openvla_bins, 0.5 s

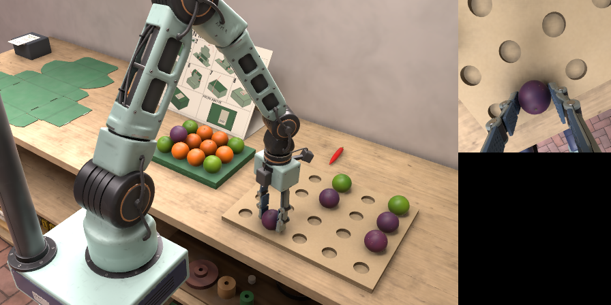R 108 162 1182, -1 82 57, 64 44 -63, 50. Base. Camera 842, 0 -83 -56

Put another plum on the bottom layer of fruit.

126 99 115 128 128 128 88 128 128 128
